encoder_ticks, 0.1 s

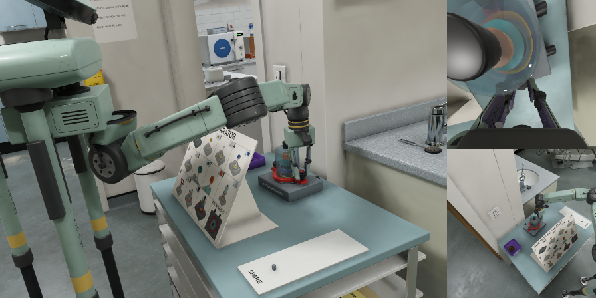R joints 35 111 -101 94 -70 78 150, 754 111 85, 1 0 -100, 100 -7 1, 23. Torso joints 608. Base. Camera 370 -918 547, 13 94 -32, 98 -18 -12
2442,3312,903,3121,1256,2939,3750,23,608,0,0,2048

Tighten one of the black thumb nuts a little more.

2439,3311,903,3117,1261,2942,3753,12,608,0,0,2048
